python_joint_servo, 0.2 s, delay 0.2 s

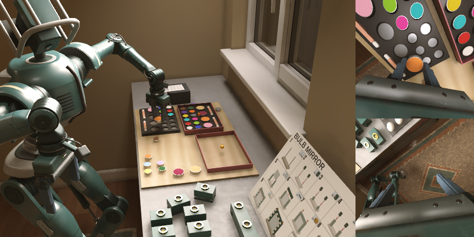R joints 26 100 -5 111 -74 105 -159, 321 -451 319, 0 0 -100, 0 -100 0, 110. L joints 55 89 -77 121 -102 72 -82, 317 398 69, 0 0 -100, 90 -44 0, 43. Torso joints 371. Base. Camera 754 -1053 878, -20 86 -48, 98 21 -3
right.servo_j([0.447, 1.747, -0.096, 1.939, -1.285, 1.838, -2.782])
right.gripper.move(0.110)
left.servo_j([0.954, 1.558, -1.340, 2.114, -1.783, 1.250, -1.435])
left.gripper.move(0.043)
torso.move(0.371)
base.move(0.000, 0.000, 0.000)

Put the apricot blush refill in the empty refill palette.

right.servo_j([0.447, 1.746, -0.097, 1.940, -1.286, 1.838, -2.782])
left.servo_j([0.928, 1.787, -1.416, 2.073, -1.691, 1.098, -1.698])
left.gripper.move(0.041)
